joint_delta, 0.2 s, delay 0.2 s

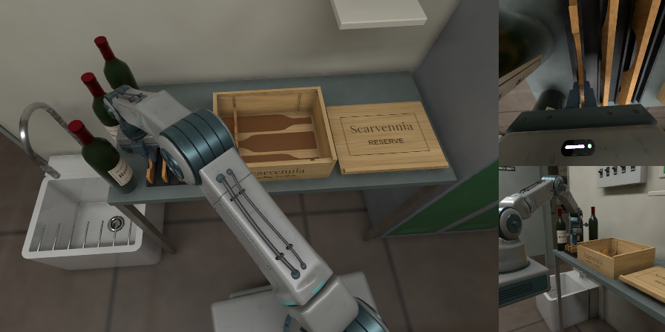R joints -29 62 5 61 -1 61 40, 608 351 46, -10 1 -100, -13 -99 0, 8. Torso joints 490. Base. Camera 108 137 824, 47 -8 -88, -19 -98 -1

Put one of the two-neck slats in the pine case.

R506460501513502527496493
